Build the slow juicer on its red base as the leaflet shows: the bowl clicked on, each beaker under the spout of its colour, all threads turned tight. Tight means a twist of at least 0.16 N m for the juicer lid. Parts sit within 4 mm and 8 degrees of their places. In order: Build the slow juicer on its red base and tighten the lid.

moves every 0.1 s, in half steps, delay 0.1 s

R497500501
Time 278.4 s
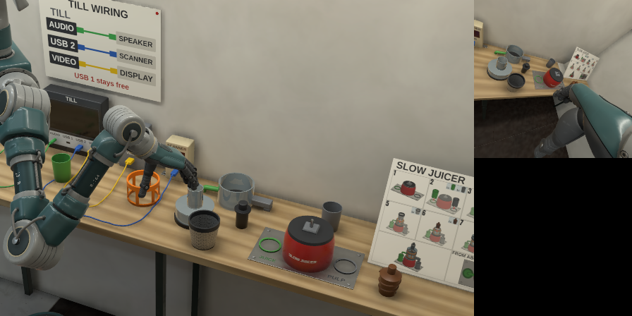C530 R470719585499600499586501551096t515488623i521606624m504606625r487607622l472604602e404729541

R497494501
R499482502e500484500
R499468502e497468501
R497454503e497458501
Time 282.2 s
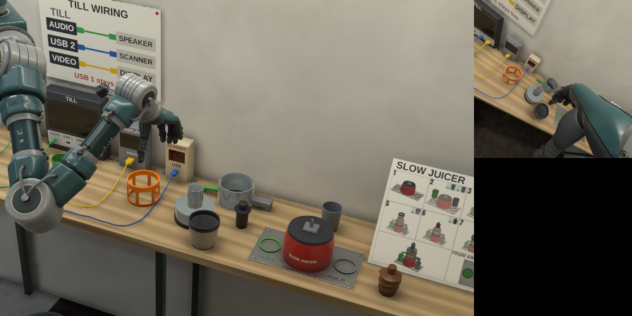C530 R461712617500600500537500593096t515484621i521597626m504598625r487599621l472598605e407704543

R473556586501452498500t500511502l500498501
R474558582503452499500
R477558575503456499500t500506500e548506531
R482554561501464498500t500505501i500497500m500498500e536522536
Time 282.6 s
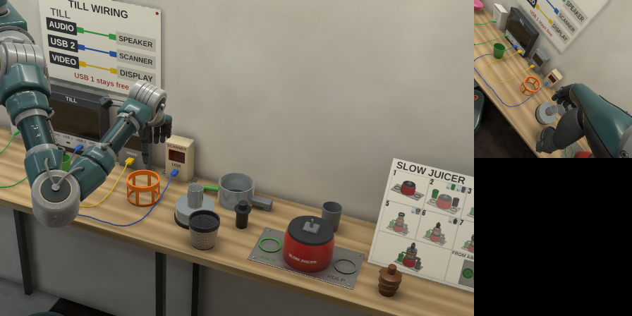C530 R455724635500600500501500600083t515497624i521594626m504595625r487595621l472596607e419700545

R486544544502476501500t500501500i500500499m500500501
R491530524502488501500i500501500
R495514509m500501500
hold
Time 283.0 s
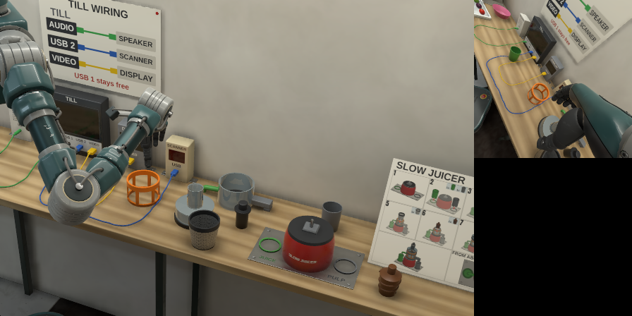C530 R452734645500600500482500598080t515500625i521594625m504595626r487595621l472596607e424704552

hold
hold
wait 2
R495498502
hold
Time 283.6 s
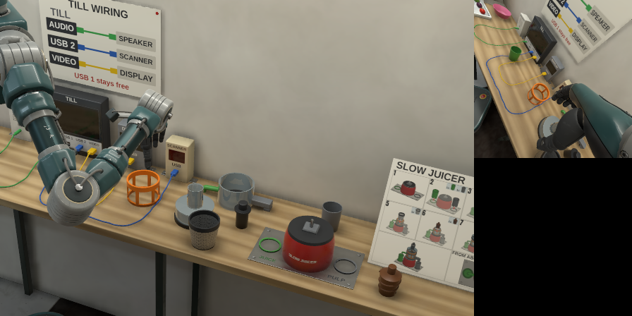C530 R452734645500600500482500598081t515499624i521595626m504595625r487595621l472596607e424705552

hold
R497498501
hold
R495500502
R483504513
R466510528
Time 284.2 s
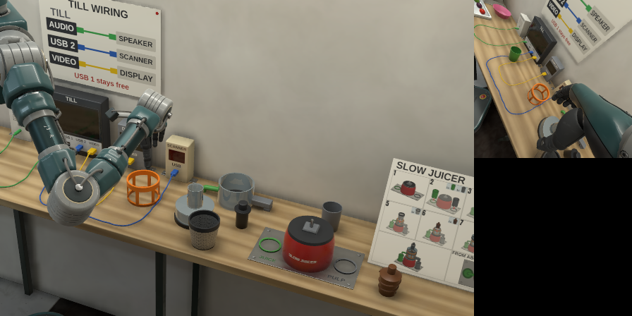C530 R452734645500600500482500598081t515499624i521595626m504595625r487595621l472596607e424705552

R447518545498502499500
R434524557498504499500
R425528564501506498500e482556544
R422530567501506498500
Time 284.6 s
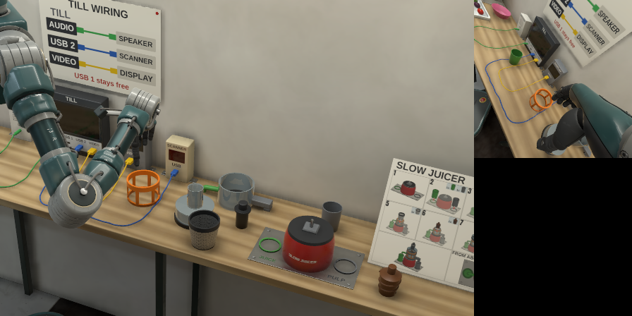C530 R442738653500600499484501599081t515499624i521595626m504595625r487595621l472596607e424711557

R420530567500506500500
R422530567
R422532567502504501500
R422534567500506500500e451554563
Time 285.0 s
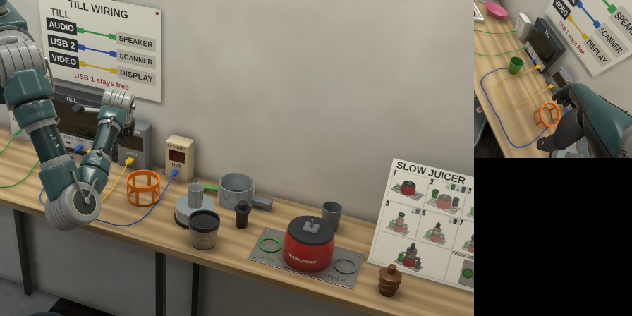C530 R426744668500600499487501599081t515499624i521595626m504595625r487595621l472596607e419724570

R420534567500506500500e444552565
R422534567501504498500e445544563
R423534565501504498500
R423536565502504501500
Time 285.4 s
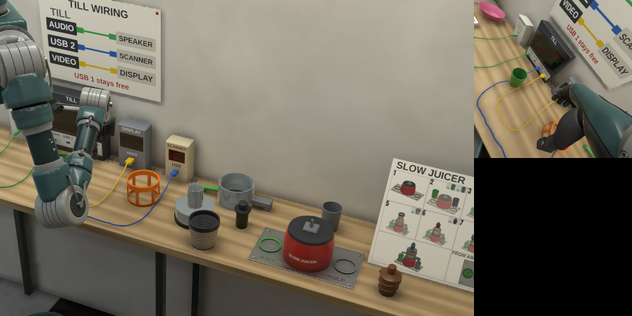C530 R410752682500600499491501600081t515499624i521595626m504595625r487595621l472596607e408735584

R423538565502506501500
R425538566
R423540564500504500500
R426542562500506500500
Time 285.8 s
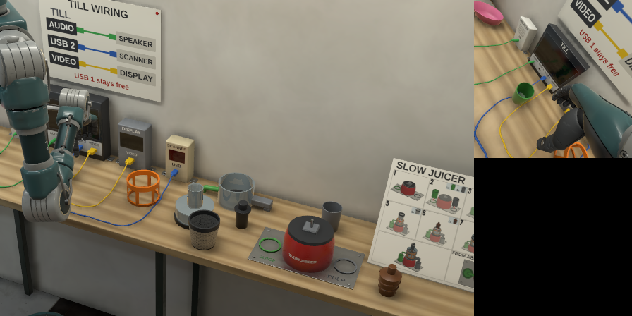C530 R394759696500600499495501600081t515499624i521595626m504595625r487595621l472596607e396740597

R431546560
R438546554503504499500
R454542539
R470536523
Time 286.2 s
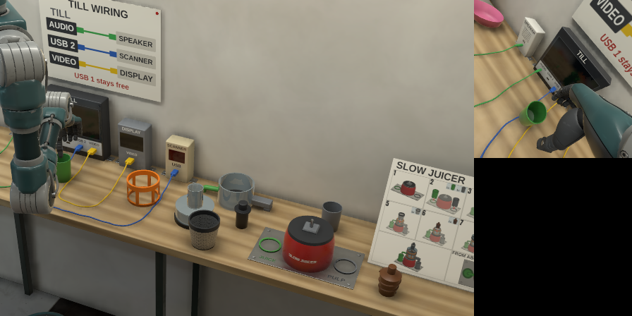C530 R380769709500600499498501600081t515499624i521595626m504595625r487595621l472596607e385742606

R488522510
hold
hold
hold
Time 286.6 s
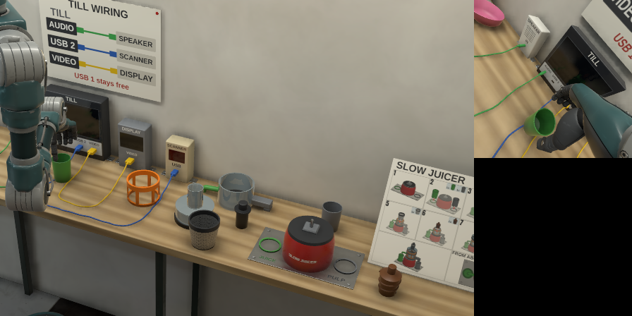C530 R376774712501600500498500600081t515499624i521595626m504595625r487595621l472596607e383742608

hold
hold
R500502500
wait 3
R498520499
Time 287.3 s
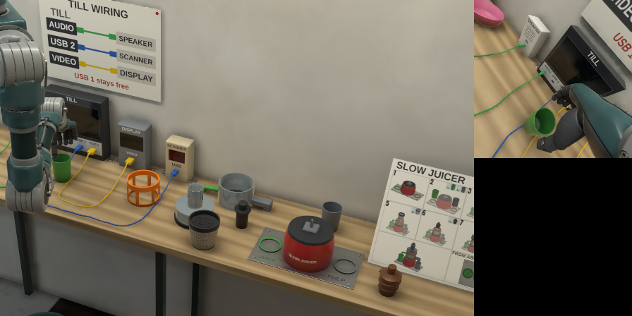C530 R376774712500600500498500600081t515499624i521595626m504595625r487595621l472596607e383742608

R496542499t500503500i500498500m500497500r500496500l500498501
R496550499499502502500t500508500i500492500m500491500r500491500l501493502
R498542499t500512500i500489500m500488500r500487500l501489502
R499526502500500500500t500511500i500489500m500488500r500487500l500489501
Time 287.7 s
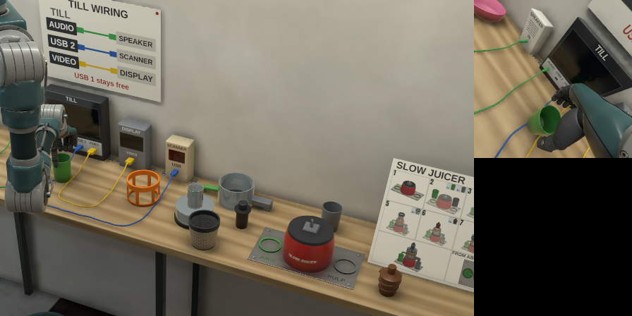C530 R376781711500600500499500600074t515502624i521592626m504591625r488591621l472593608e383742606

R499510502t500511500i500489500m500488500r500488500l500488500
Rt500510500i500488500m500488500r500488500l500488500
Rt500498500i500492500m500499500r500497500l500496500
Rt500506499i500500499m500500499l500501500
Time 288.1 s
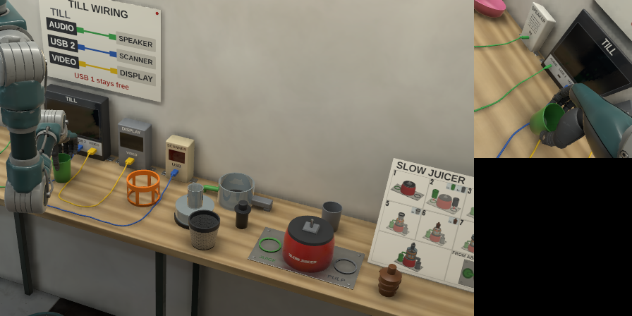C530 R376784712500600500499500600052t516511625i521578626m504579626r487574621l473576609e383742606

Rt500515498i500499499m500499498
Rt501520498i500496499m500497499
Rt500516498i500493499m500494499
Rt500517498i500489499m501490499r500497500l500497500
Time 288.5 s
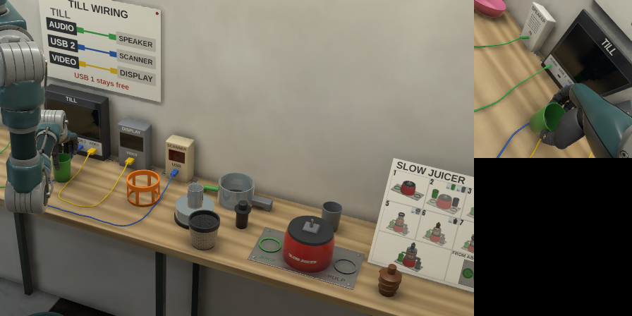C530 R376784712500600500499500600051t516514624i521579625m504581625r487575621l473577609e383742606

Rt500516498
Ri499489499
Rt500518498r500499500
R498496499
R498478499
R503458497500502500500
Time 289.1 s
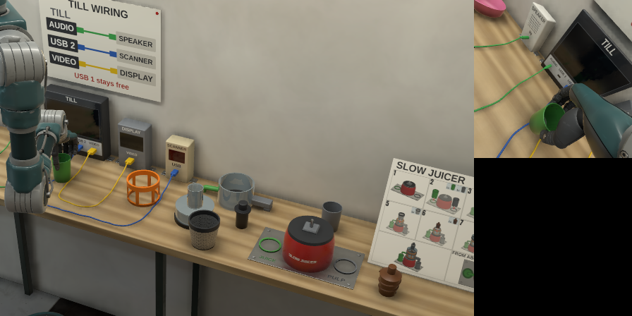C530 R376784711500600500499500600051t516513625i521578625m504580626r487573622l473574609e383742606

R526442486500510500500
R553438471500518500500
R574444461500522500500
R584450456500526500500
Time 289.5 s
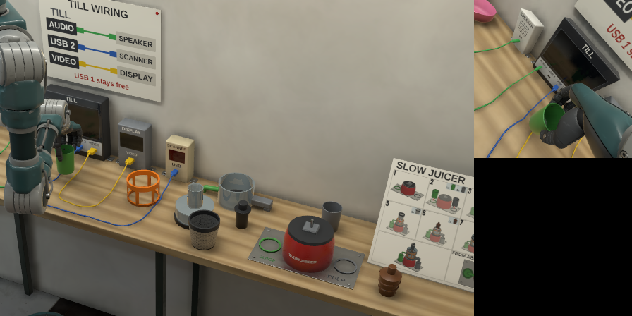C530 R382773708500600500506500600051t516513625i521578625m504580626r487573622l473574609e383742604

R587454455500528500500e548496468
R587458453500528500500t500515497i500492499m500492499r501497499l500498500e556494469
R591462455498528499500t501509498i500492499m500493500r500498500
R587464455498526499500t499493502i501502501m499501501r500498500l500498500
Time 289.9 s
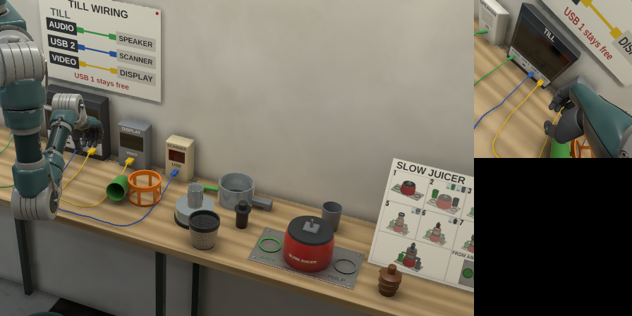C530 R400763699500600501525499597022t516532622i520567624m505571624r488572621l472574609e391741597

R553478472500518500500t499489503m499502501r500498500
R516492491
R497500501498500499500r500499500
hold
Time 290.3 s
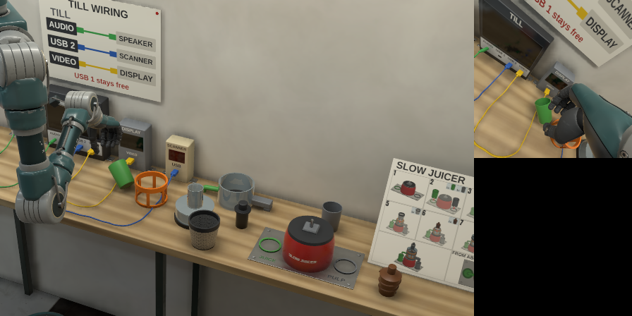C530 R412758692499600501538500592029t515525624i521569625m504570625r488570621l472572609e394740594

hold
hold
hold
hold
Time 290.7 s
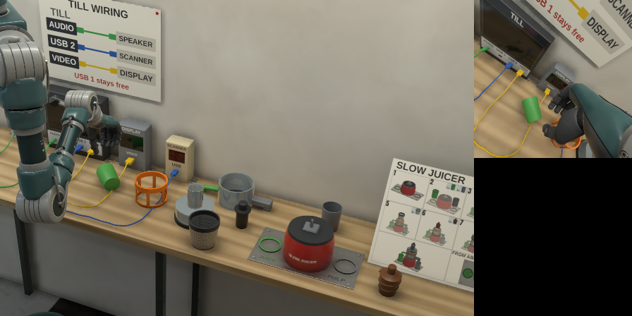C530 R412758692499600500538500593030t515524625i521569625m504570625r488570621l472572609e395740594

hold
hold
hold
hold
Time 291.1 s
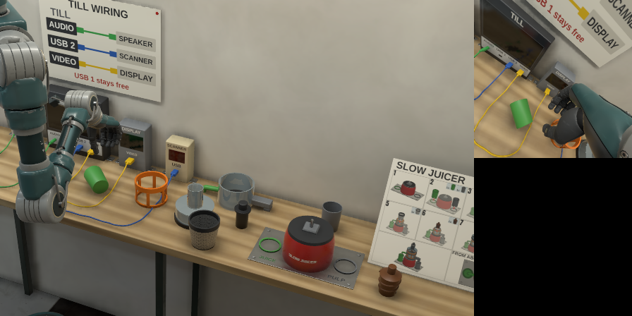C530 R412758692499600500537500593030t515524625i521569625m504570625r488570621l472572609e395740594

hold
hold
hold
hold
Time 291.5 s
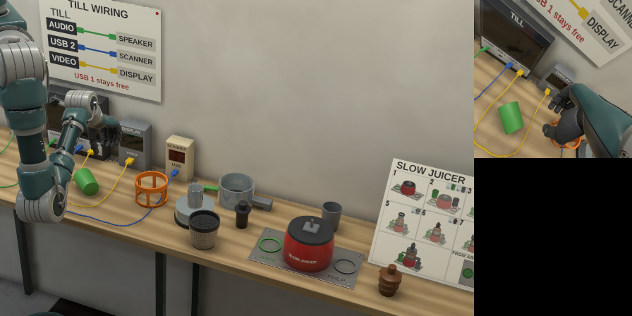C530 R412758692499600500537500593030t515524625i521569625m504570625r488570621l472572609e395740594

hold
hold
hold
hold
